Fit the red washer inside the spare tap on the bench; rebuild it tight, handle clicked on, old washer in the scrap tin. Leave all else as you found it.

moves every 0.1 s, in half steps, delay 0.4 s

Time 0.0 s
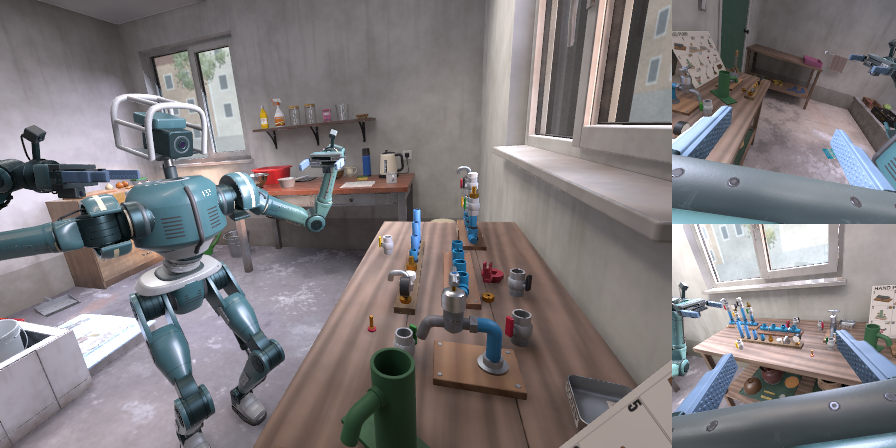C517 R388510414599510514514492401110e270545407 L484523503473514405404496527110e470585567

hold
R500496500 L500496500
R500484500e500484500 L500484500e500484500
R500470500e498468502 L500470500e500470500
R500458500e502460498 L500458500e500458500
R500450500e507458492 L500448500e502450502
R500446500e505452493 L500444500e504446501
R500452500e502454500 L500452500e502454502
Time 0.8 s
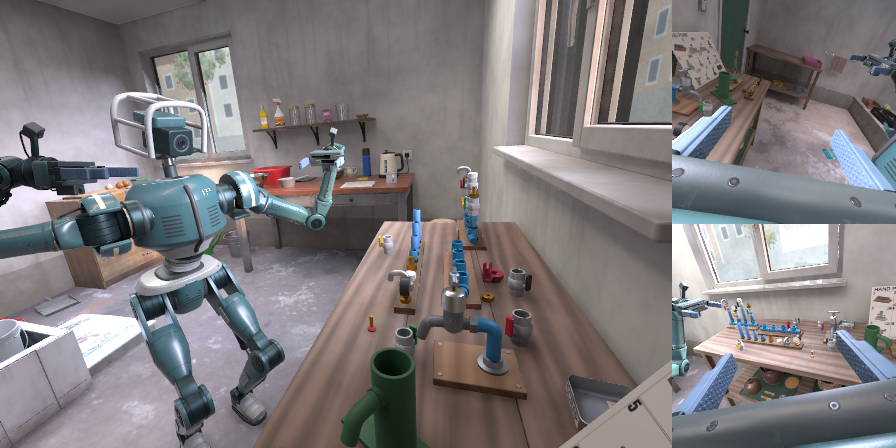C517 R388507414599510514514492401110e270542406 L484520503473514405404496527110e470582567

R500462500e498460502 L500464500e498462500
R500460500e498460500 L500462500e498462500
R500456500e500458500 L500458500e500458500
R500458500e500458500 L500458500e500458500
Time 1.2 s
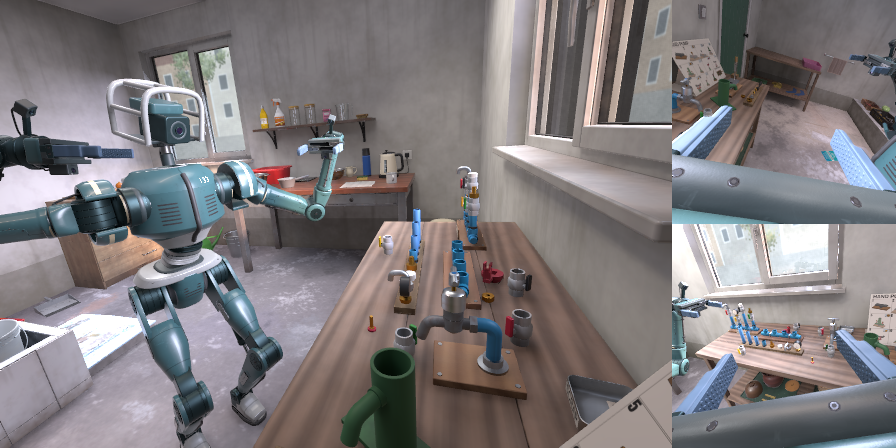C517 R388496414599510514514492401110e271532405 L484509503473514405404496527110e471571567

R500460500e500458500 L500460500e500460498
R500460500e498458502 L500460500e500460498
R500468500e495460507 L500468500e496466499
R500480500e492468510 L500480500e493478497
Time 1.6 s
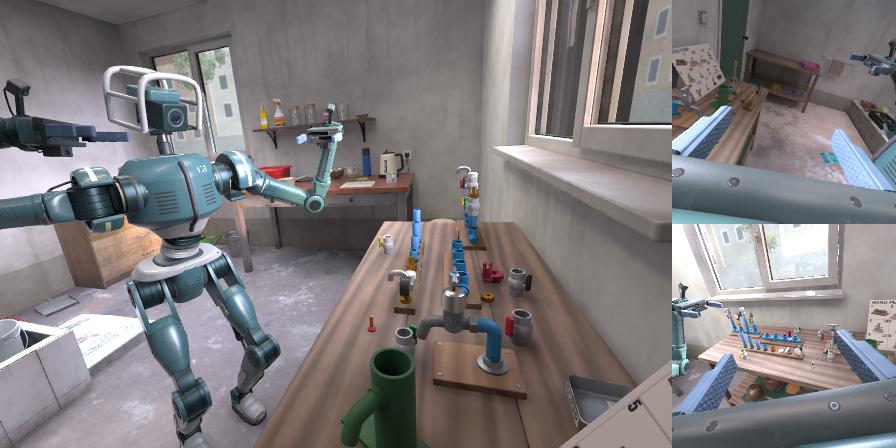C517 R388487414599510514514492401110e271523405 L484500503473514405404496527110e471562567

hold
R500500500
hold
hold
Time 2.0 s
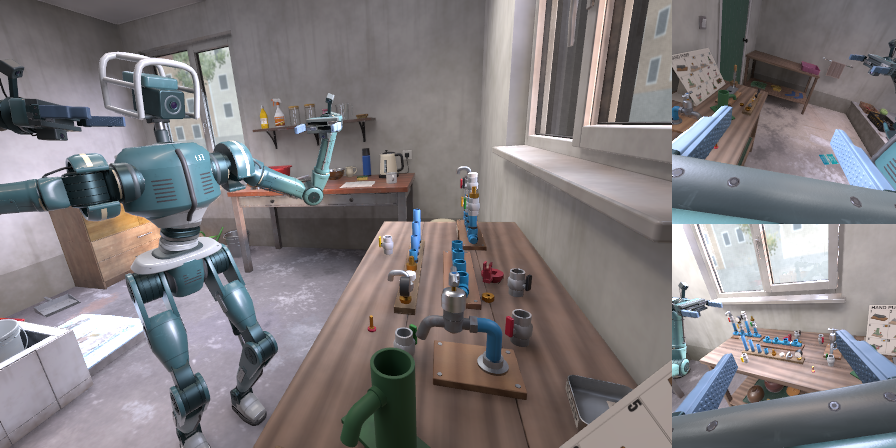C517 R388480414599510514514492401110e270515407 L484494503473514405404496527110e470555567

hold
B502499501
B507496506
B516491512
B526486519
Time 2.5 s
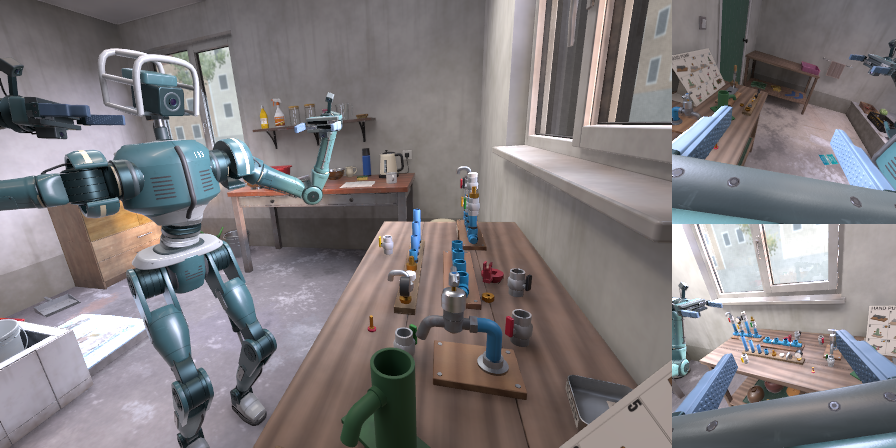C517 R388480414599510514514492401110e270515407 L484494503473514405404496527110e470555567

B536481526
B543478532
B549475537
B555472540
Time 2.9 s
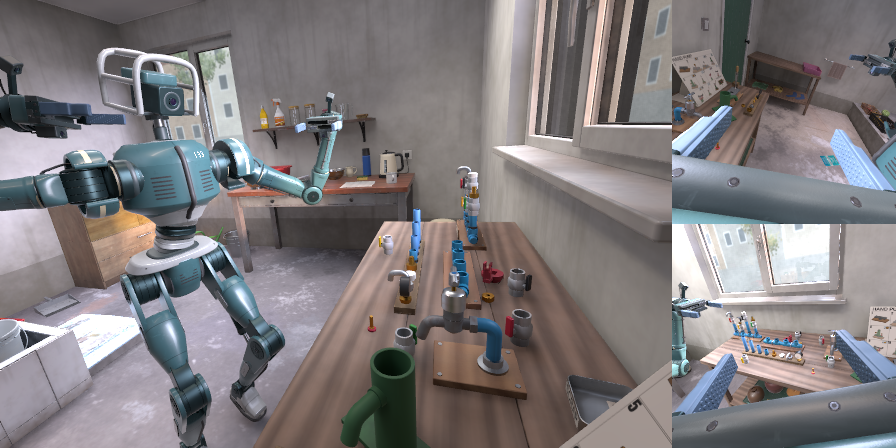C517 R393480409598510517518492402110e275515397 L486493501476513404403497524110e470555564

B559470543
B561469545
B561469546
B561470545
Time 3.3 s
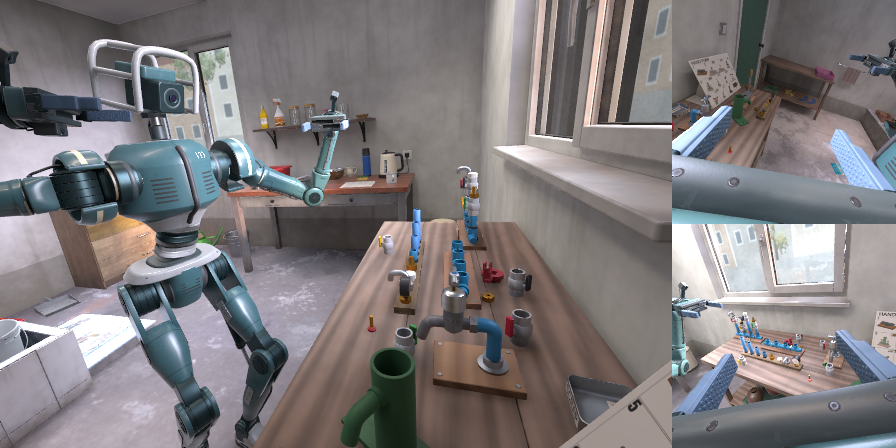C517 R408480394596510526526492404110e296515368 L493493494485513402401496515110e472555554

B559471543
B555472540
B549475537
B543478532
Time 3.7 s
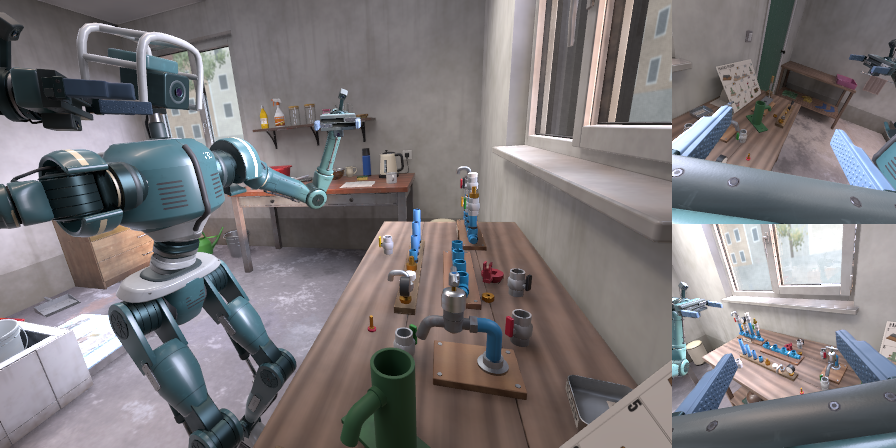C517 R434480374592510538539492408110e326515333 L504493484498514401400496501110e476555541

B536482527
B527485520
B518490514
B508495507
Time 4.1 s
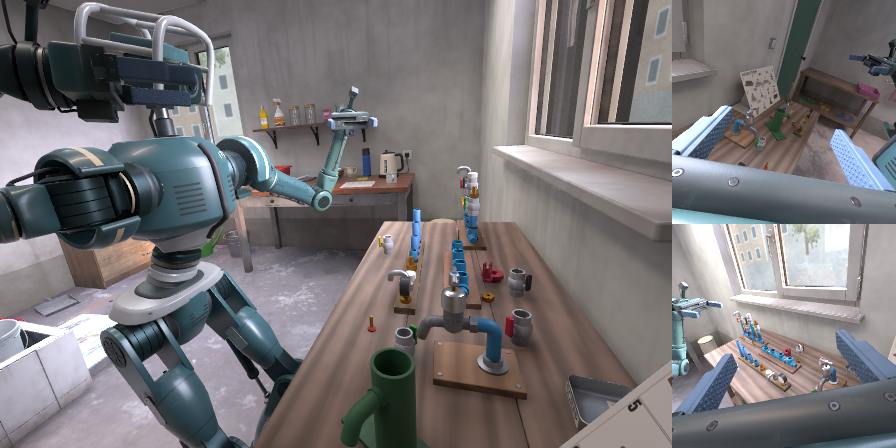C517 R459481360587510549550492414110e355515308 L516493478510514401401496490110e480555531

hold
hold
hold
hold
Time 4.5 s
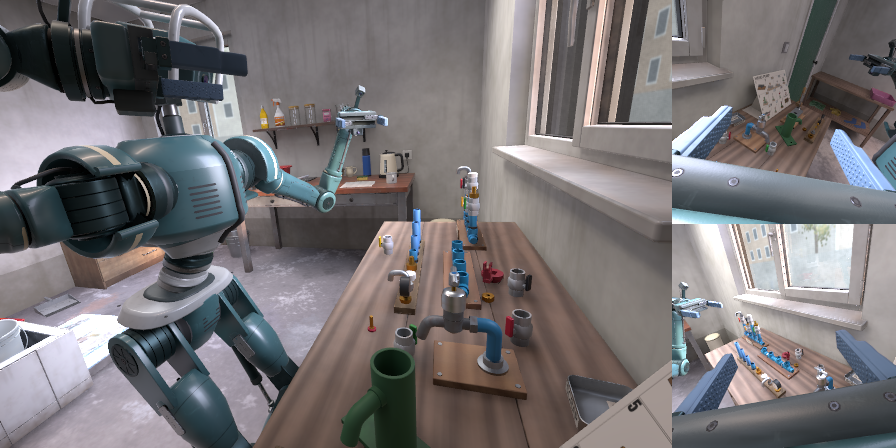C517 R471481354584510554554492416110e367515299 L521493475515514402401496484110e482555528

hold
hold
hold
R505506497499500504500
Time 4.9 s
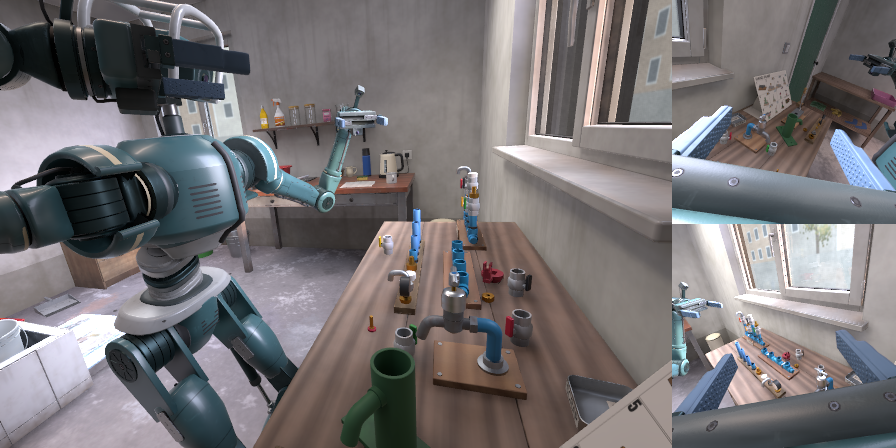C517 R471480355584510553554492416110e366515299 L521493475515514402401496484110e482555528

R515518495498500511500
R526532488498502519500
R539548481496504529500
R549562471494508538500
R559578462493512544500
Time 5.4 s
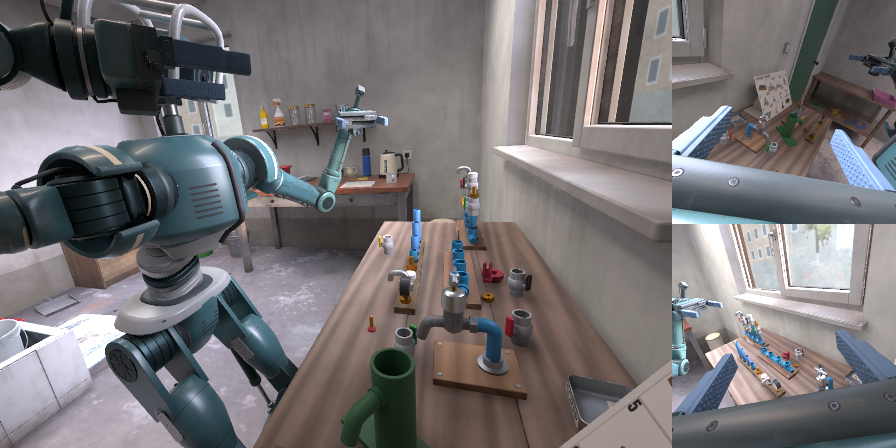C517 R471481354584512553554493416110e368514298 L521493475515514402401496484110e482555528

R565590453494518548500
R570600446494526555500
R571606439492536557500
R568610438492542555500e608522497
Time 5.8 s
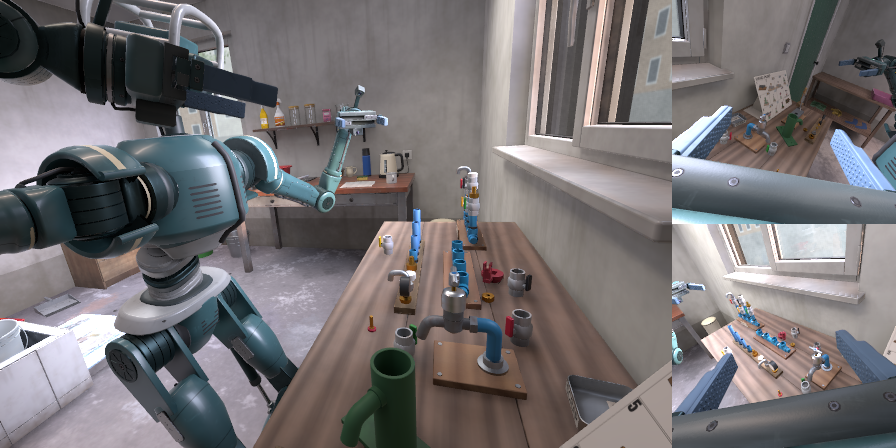C517 R480492350581533549552502414110e381514293 L521493475515514402401496484110e482555528

R560608440491548553500e605528503
R551604444490550549500e605540512
R540596450490552545500e598540519
R528586461488550539500e580540521
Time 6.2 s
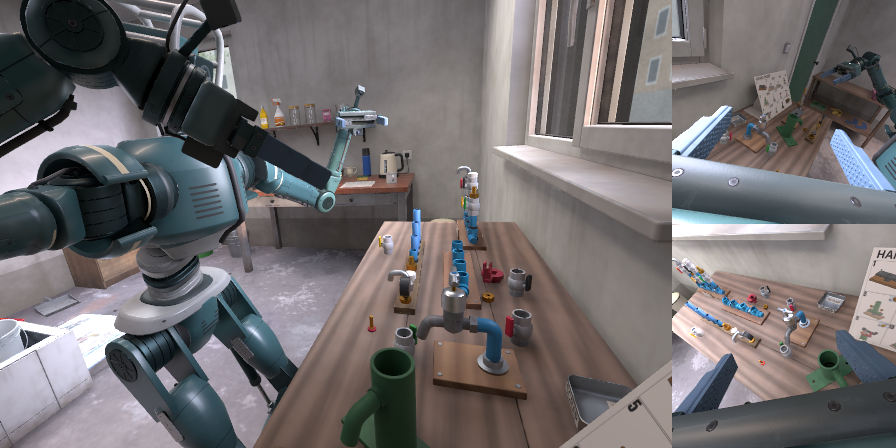C517 R495514338570565531529515405110e403518290 L521493475515514402401496484110e482555528

R518572471488544531500e571534525
R512558479489538525500e554534523
R505542485490530519500e541524520
R502526491492520512500e525514513
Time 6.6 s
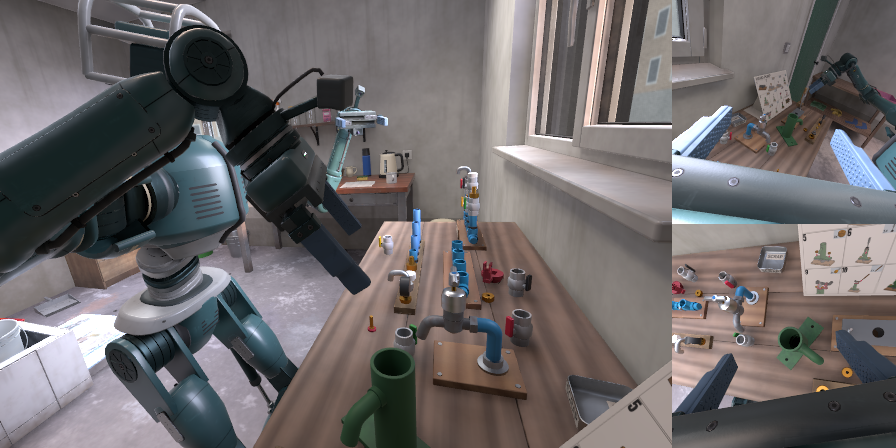C517 R506537326546589502484511402110e423526294 L521493475515514402401496484110e482555528

Re514506507
R500502500500502502500
R500500500
hold
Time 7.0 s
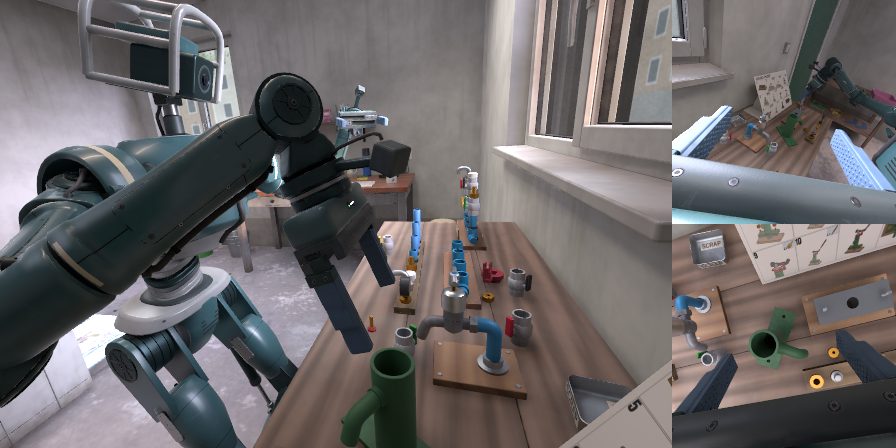C517 R508547322531594487461500408110e432531298 L521493475515514402401496484110e482555528

hold
R500500500498500500460 L507506494501500504460
R498500500498500500460e497488497 L515516484502498510460
R500500502500500500460 L528530471506496519460
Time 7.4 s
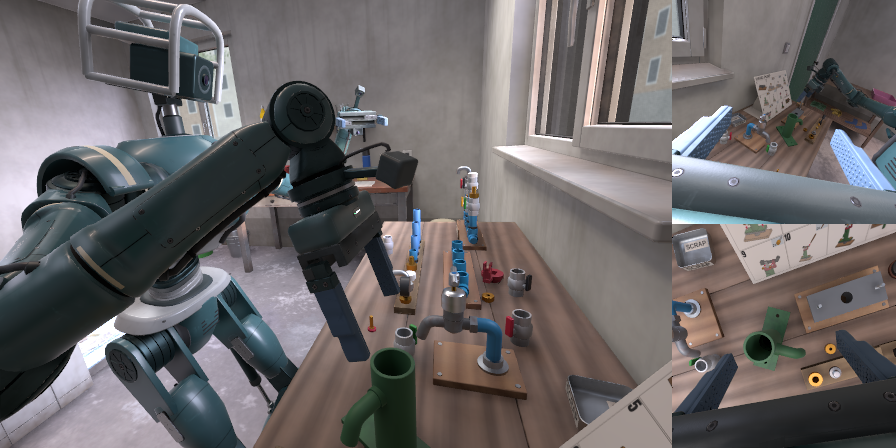C517 R508547322530594487460500408110e433532298 L521493475515514402401496484110e482555528

R500498500500500498468 L538544459508496527460
R500500500 L544554447511494532460
R500500500500500500500 L544558439512492534464
L541560436514492534500
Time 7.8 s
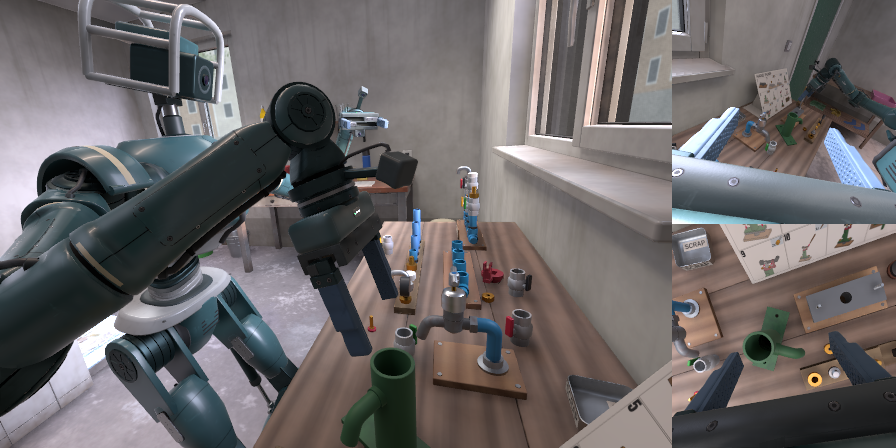C517 R508547322530594486460500408087e433530298 L524497472515517403402489483087e482555528

L536564431516492533500
L533564427518492533500
L528564424519490531500e531490473
L523566419523490528500e535494466
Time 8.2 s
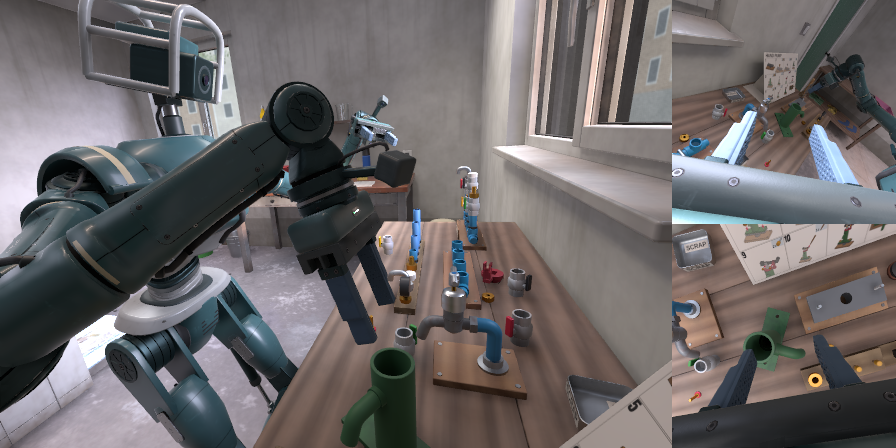C517 R508547322531594486460500408064e432530298 L534510458514531406410465475046e483553528

L518566416524488527500e538494459
L514566415526486525500
L508564414526486523500
L503566411529484518500
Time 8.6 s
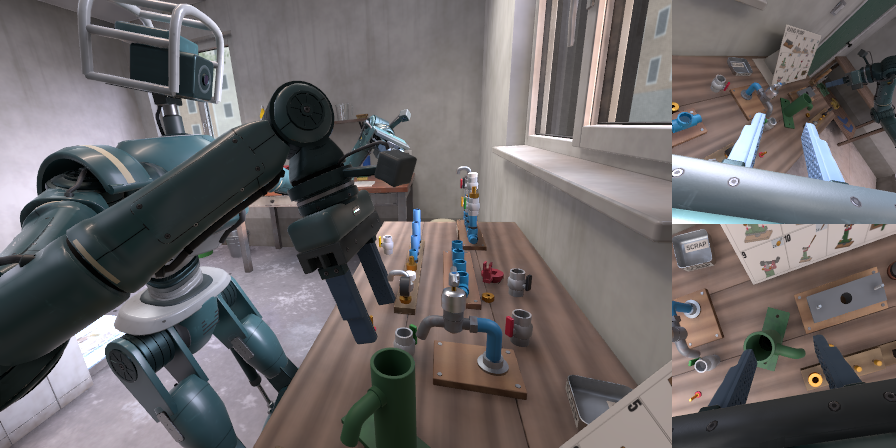C517 R508547322531594486460500408064e432530298 L540523444512545411420452465042e490551523

L499564412530482516500
L493560413531482510500
L489558414530480506500
L488554419531478499500
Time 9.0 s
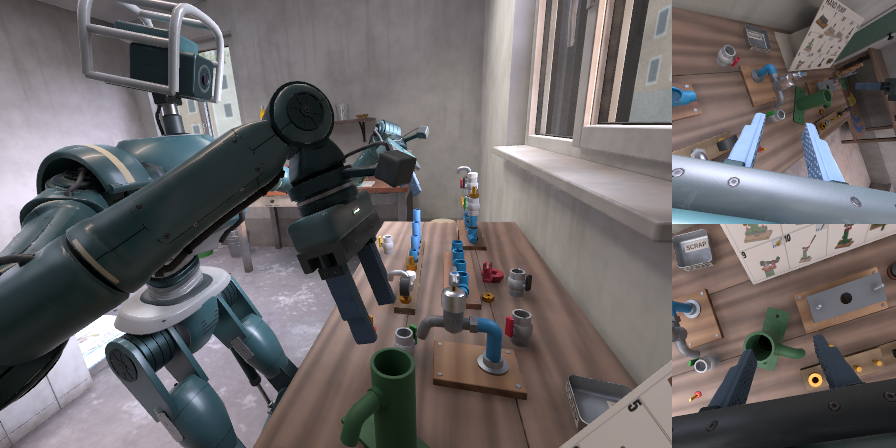C517 R508547322531594486460499408064e432530298 L542537425511563423434448447042e498550512

L487550421530478495500
L484542426528478490500
L483536432525478484500
L484528438520478477500
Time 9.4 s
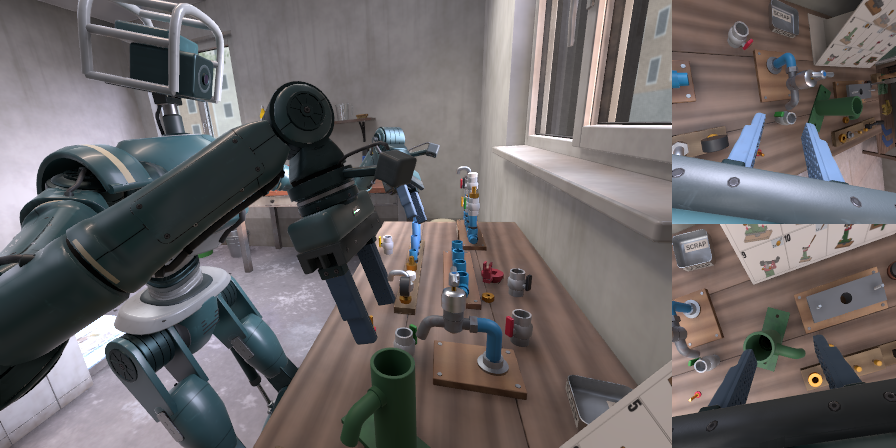C517 R508547322531594486460499408064e432530298 L541550407518580442446459427042e505548496

L485522442517478474500
L484514444514480470500
L483508449510482469500e505474439
L484504456505486468500e506466454
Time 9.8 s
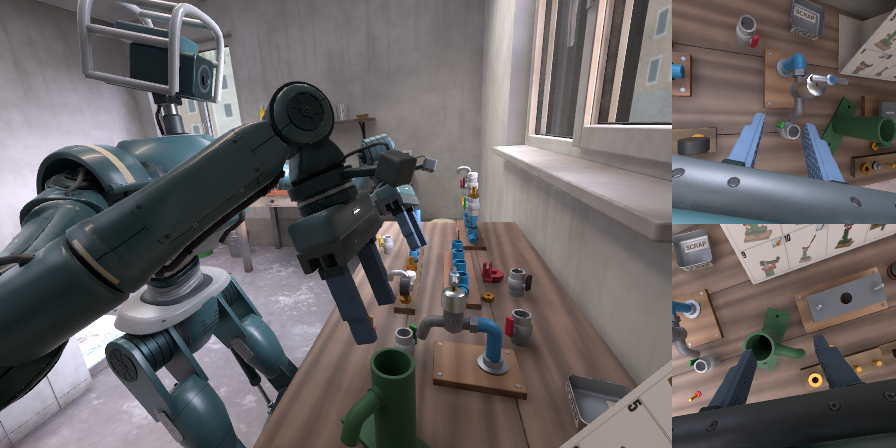C517 R508547322531594486460500408064e432530298 L538558392535586462456479413042e509546479

R500500500 L488500464504488471500e505464460
L490498474502492479500e504470471
L494496483499496486500e502480483
L498498492e501490494
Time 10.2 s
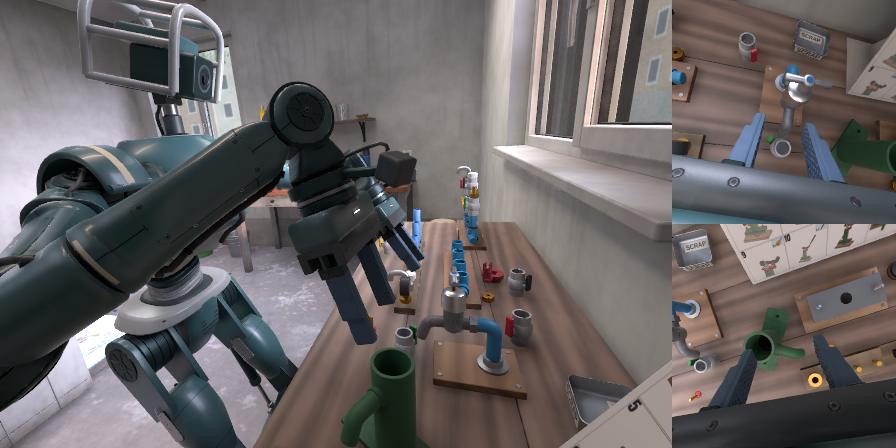C517 R508547322531594486460500408064e432530298 L534561380560576476466497406042e510541465

hold
hold
hold
hold
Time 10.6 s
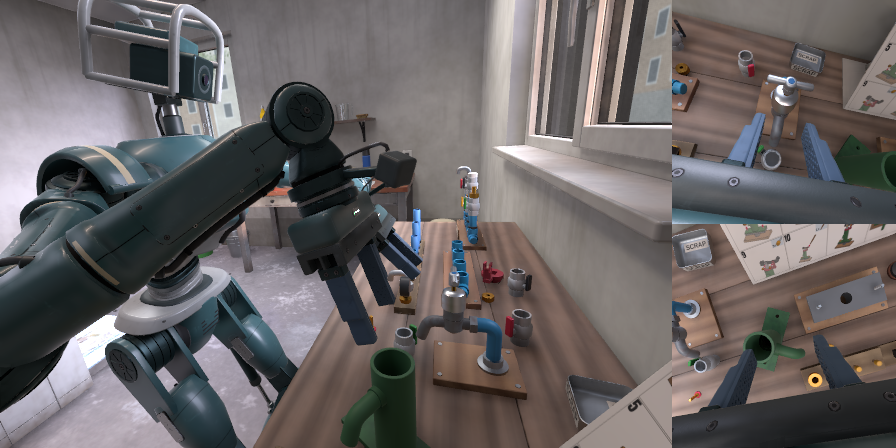C517 R508547322531594486460500408064e432530298 L533560377567571478469500405042e510536461

L512506497e504486501
L525512492e506476501
L539518489502498500500
L546520488
L543520489
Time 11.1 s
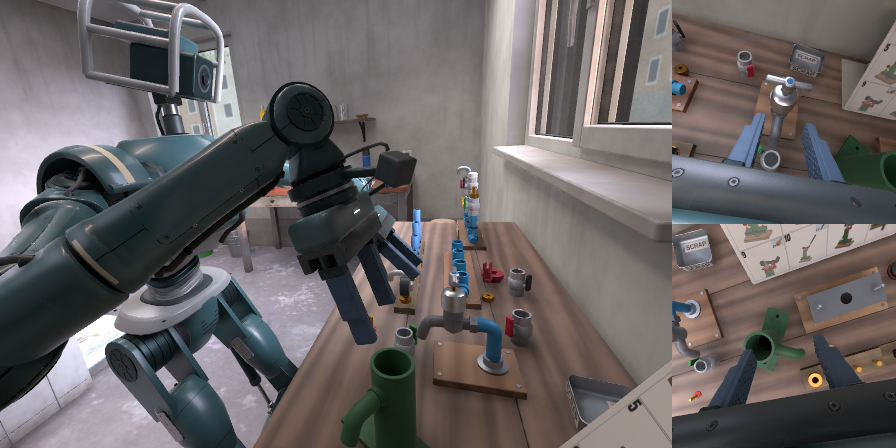C517 R508547322531594486460500408064e432530297 L534561377567571478469500405042e511535461

L533514491
L525510492
L519506494
L509504496
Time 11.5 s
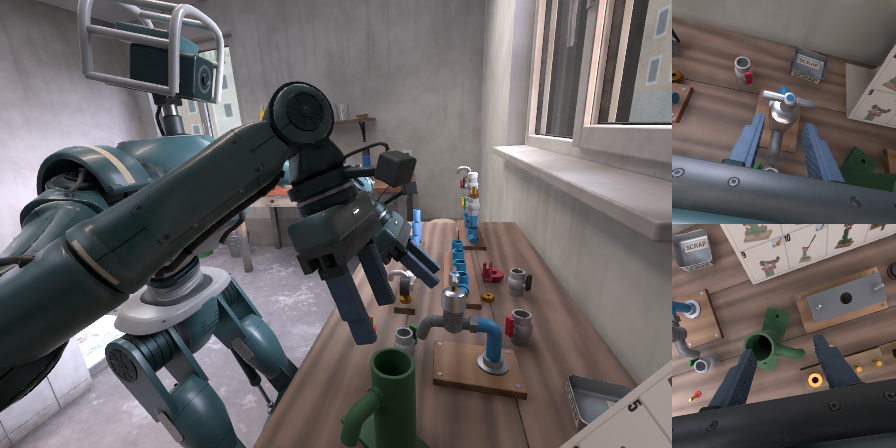C517 R508547322531594486460500408064e432530297 L544565374567571479470500405042e511534460

hold
hold
L502500498500500500460
L502502498500500500460
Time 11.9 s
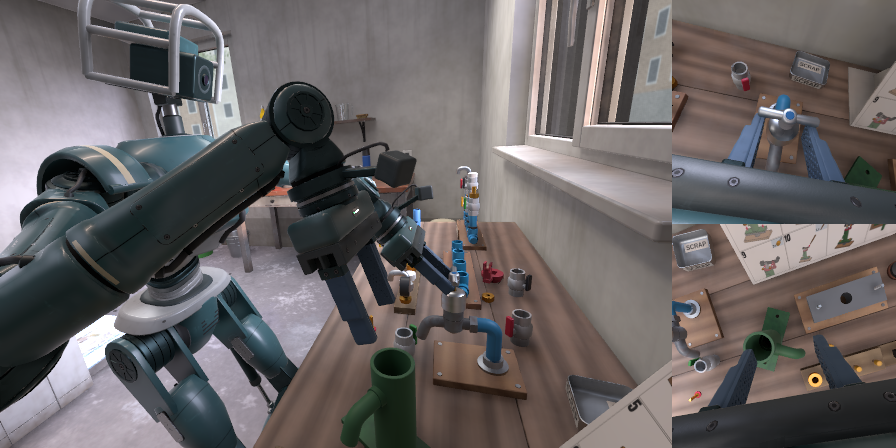C517 R508547322531594486460500408064e432530298 L547566373567571479470500405042e510534459

L500500498500500498463
hold
L500500500500500500500
hold
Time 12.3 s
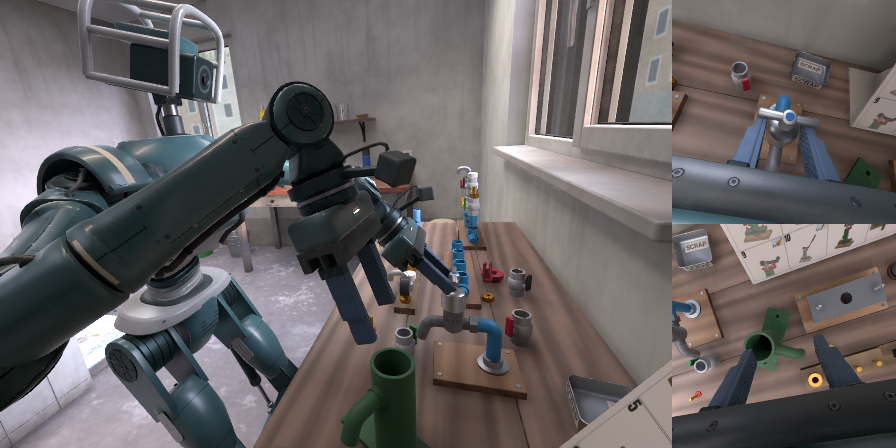C517 R508547322531594486460500408064e432530298 L547566373567571479470500404027e510534459

hold
L500496500
L500492500
L500488500500500498500
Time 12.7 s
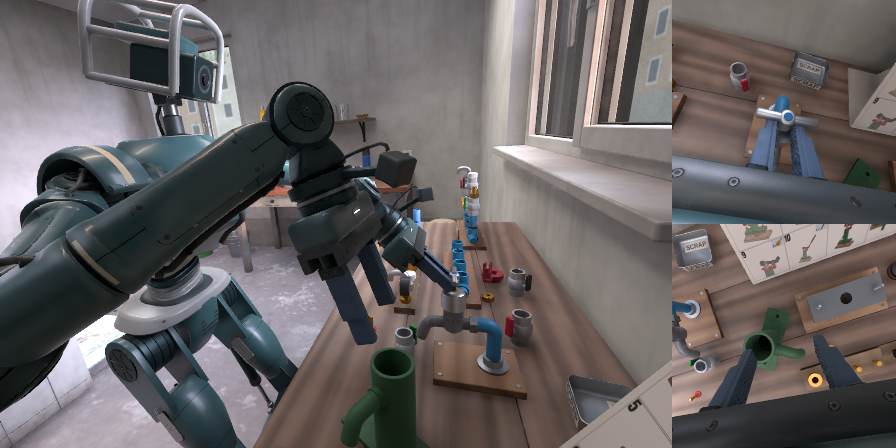C517 R508547322531594486460500408064e432530297 L547566373568571479470500404016e510534458

L500484500
L500490500
L500490500
L500488500500500498500
L500488500
L500486500
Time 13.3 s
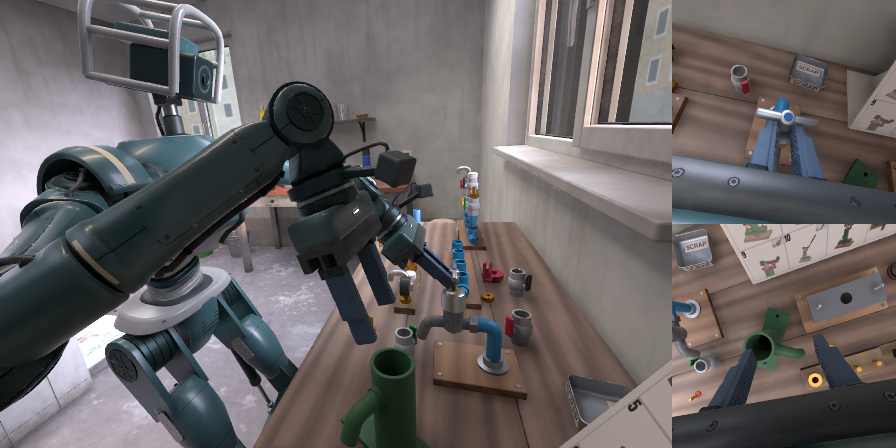C517 R508547322531594486460500408064e432530298 L547564373568570479471500404016e510533458

L500484500
L500480500
L500476500
L498472502
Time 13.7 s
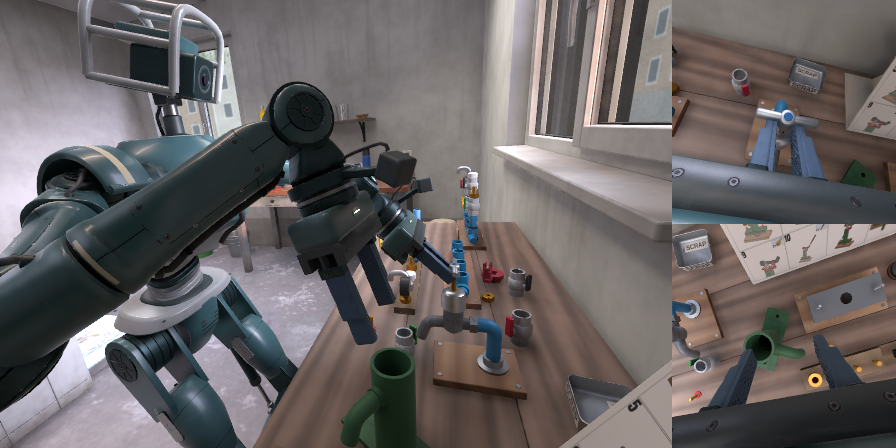C517 R508547322531594486460500408064e432530297 L547561373569570479471501404016e511532458

L498470511
L499464533
L501460559500498500500
L499468586
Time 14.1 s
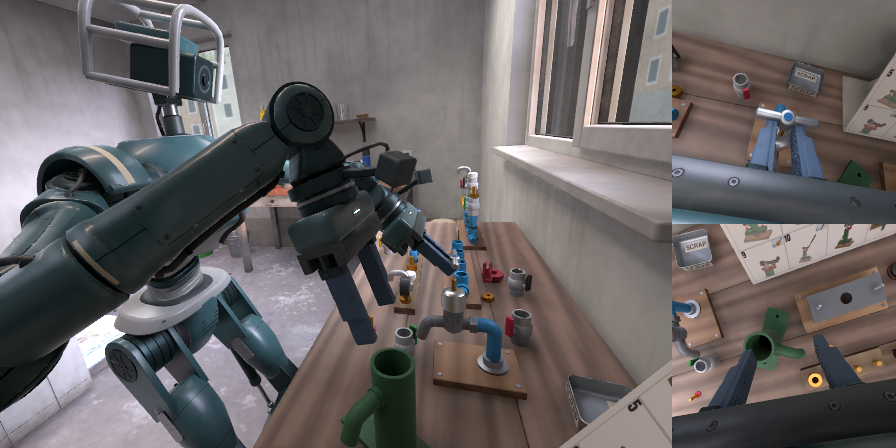C517 R508547322531594486460500408064e432530297 L547557373569569479470500404016e511530458

L498480603500498502500
L498486611
R500500502 L496488611500496502500
R506500509500498500500 L496488611
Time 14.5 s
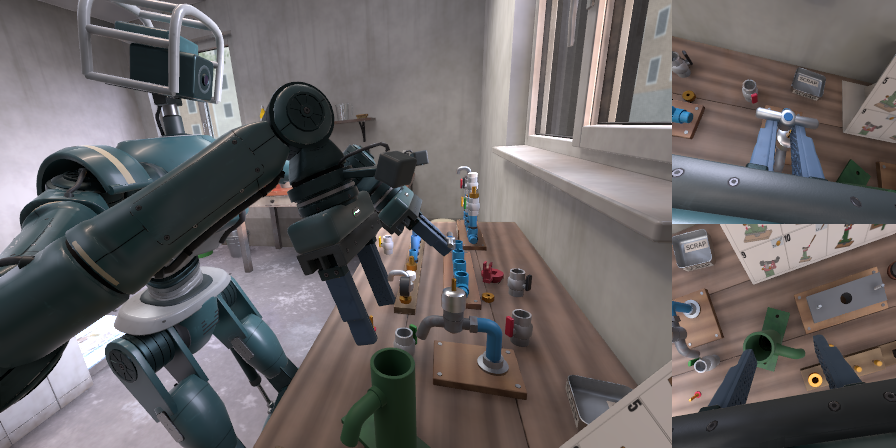C517 R508547322531594486460500408064e432530297 L546550382569569479471500404016e513527469

R517502521e518490506 L496488611
R533504540500492498500e532488513 L498488613502498502500
R548504559500486498500e548494524 L498488613502496502500
R559504573500482498500e563498535 L496490613500496502500
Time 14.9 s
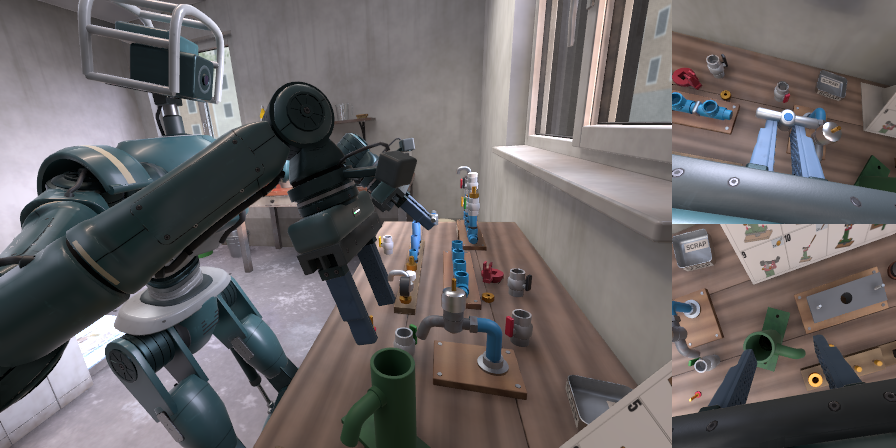C517 R508547322531594486460500408064e433530298 L545546405569570480472500404016e512527491

R565504580499480496500 L496490611
R565506582499478496500 L499488605500498502500
R565506582499478496500 L498488593e437480584
R567506581499478496500 L499492568500498500500
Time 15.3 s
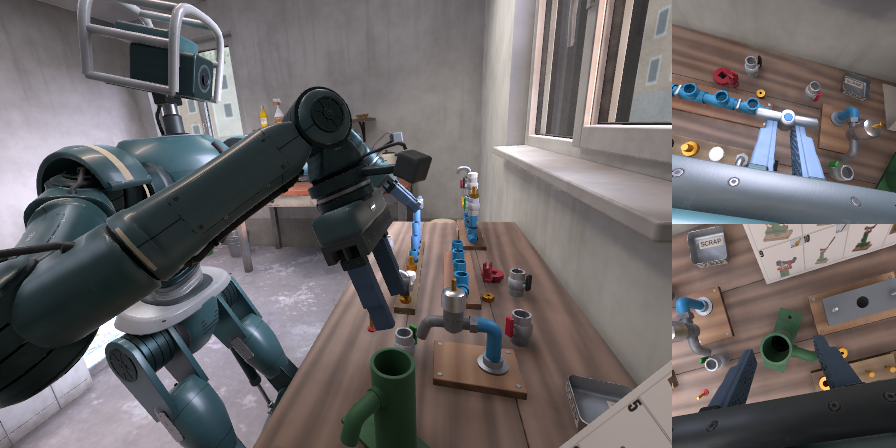C517 R516548332532594489467500406064e443529303 L544543429569570482474501403016e505526514

R568506583499478496500 L499494543
R565510582501478496500 L500498520
R562514576501480496500
R553524566501482496500 L500500500
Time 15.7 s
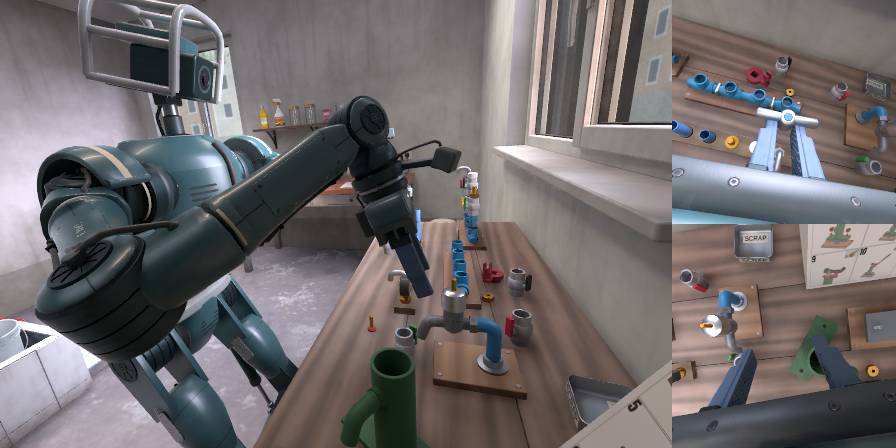C517 R532550352536593494485500401064e456528314 L543541452569571483475500403016e492523531

R543532554499486496500
R526534533500490498500
R511528514
R503516503
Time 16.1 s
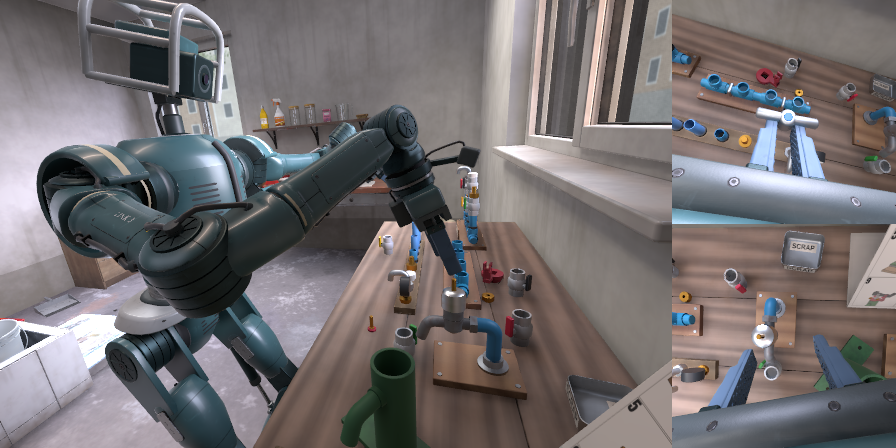C517 R543552367538592499498500400064e467528326 L543540454569571483475500403016e490522533

hold
hold
hold
R497508497
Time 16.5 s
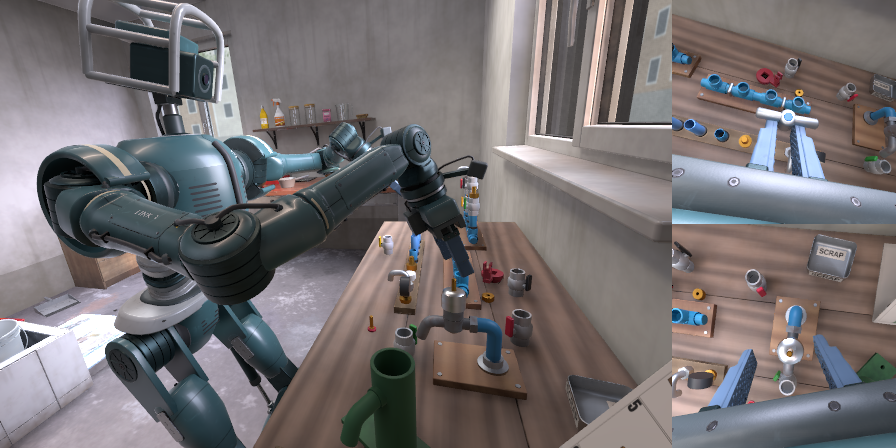C517 R548558373539592501504500400064e468530330 L543540454569571483476500403016e490522534

R495520495
R494536493
R493548495500502498500
R495554497
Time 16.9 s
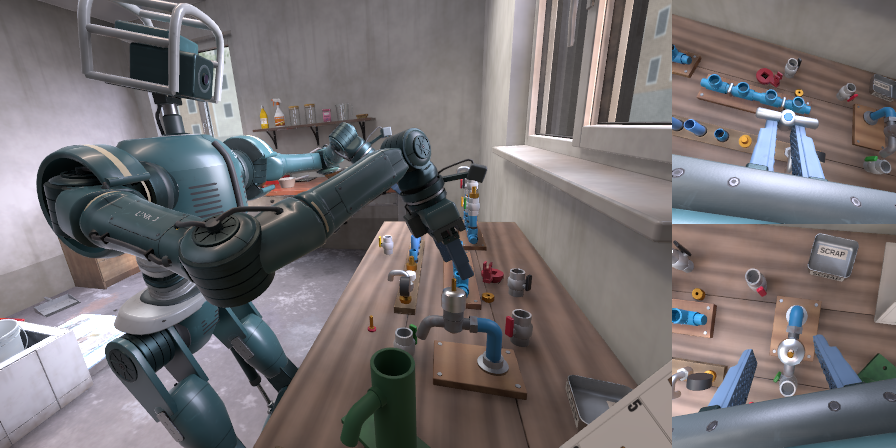C517 R548560373539592501504500400064e468530329 L543540454569571483476500403016e490522534

R498548498
R500536498
R500524500
hold
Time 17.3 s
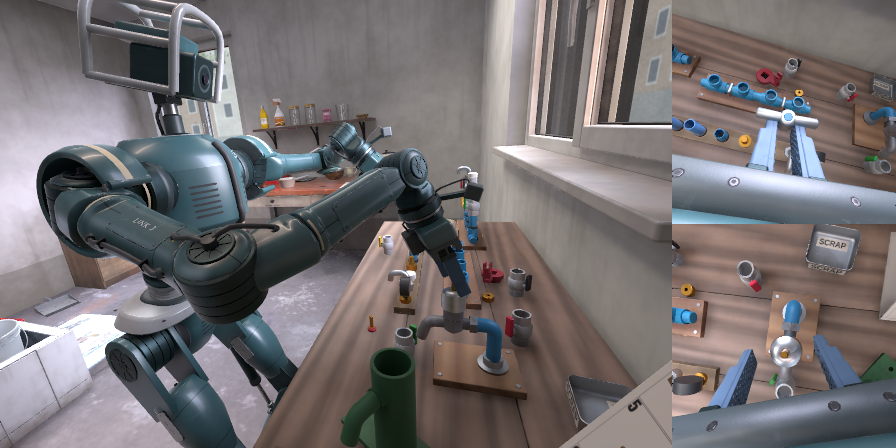C517 R547568372540591501503500400064e466535328 L543540454569571483476500403016e490522534

R500502500
hold
hold
R500500502500500500460
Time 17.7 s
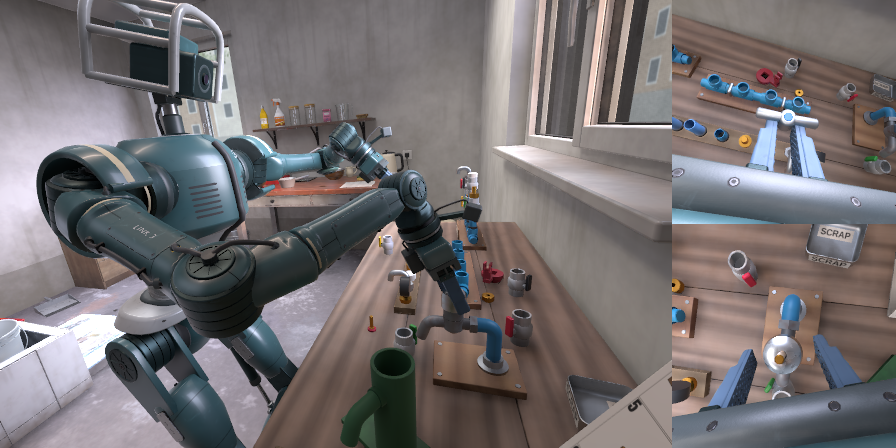C517 R547574372540592501503500400064e465538328 L543540454569571483476500403016e490522534

R500500502500500500460
R500500502500500500460
R500500500500500500460
R500500500500500500460
R500500500500500500490
R500500500500500500490
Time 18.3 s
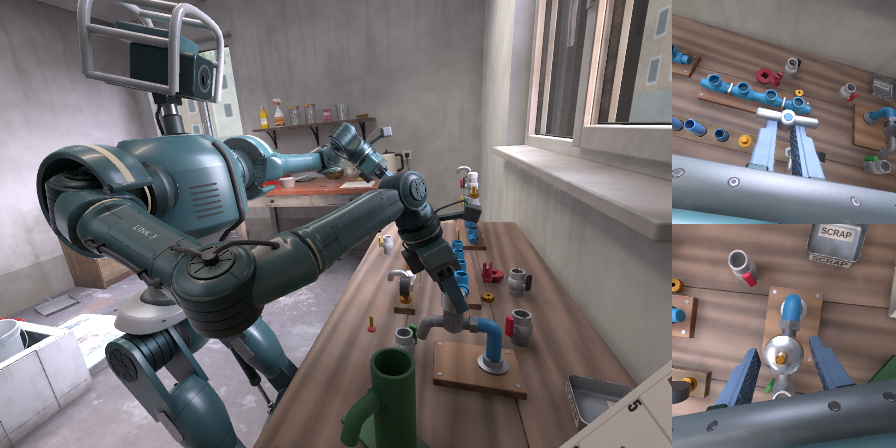C517 R547574372540592501503500400046e465538328 L543540454569571483476500403016e490522533

R500500500500500500490
R500494500
R500482500
R500460500
R500436500
R496428501
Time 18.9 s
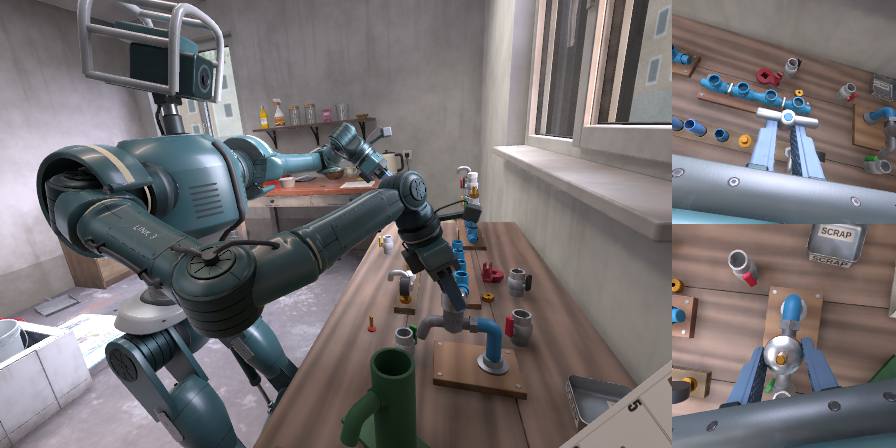C517 R547574372540592501503500400039e465538328 L543540454569571483476500403016e490522533

R491432504
R475448508
R454468514500498502500
R433490519500496502500
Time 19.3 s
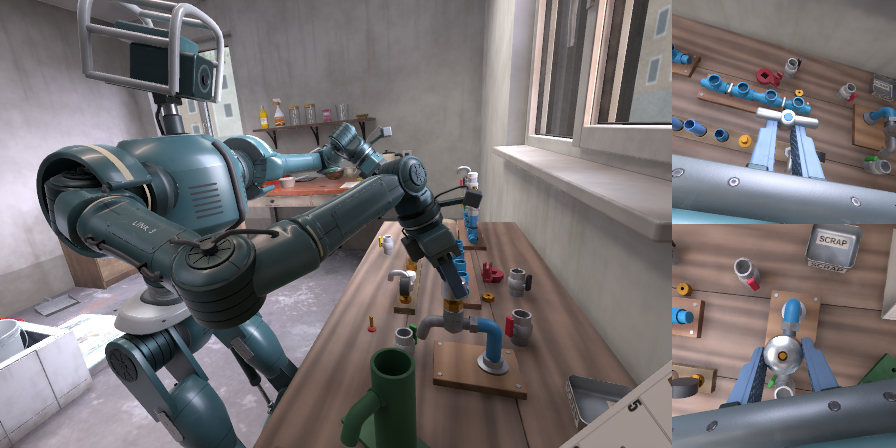C517 R547564372540591501503500400039e467532328 L543540454569571483476500403016e490522533

R413510525500494500500
R404522529500492500500
R402530530500492502500e470538474
R406540529500494502500e471540478
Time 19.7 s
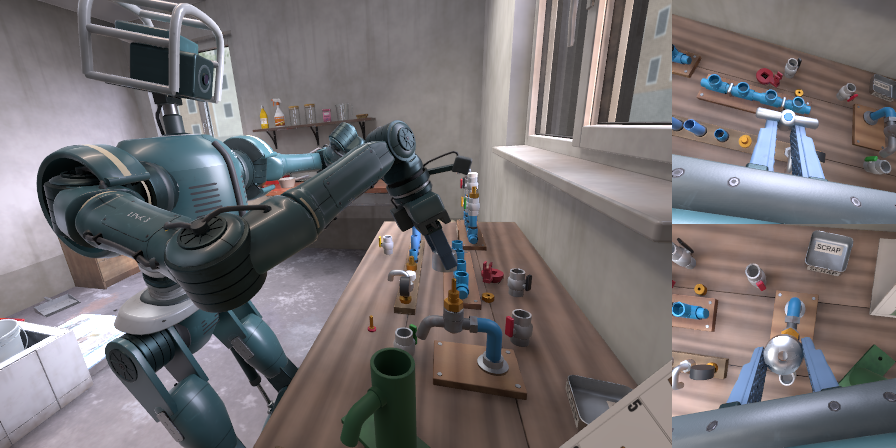C517 R537554375540592502504500400039e465530324 L543540454569571483476500403016e490522534

R410552526500494502500
R419566524500494502500
R435578521500494502500
R456590516500494500500
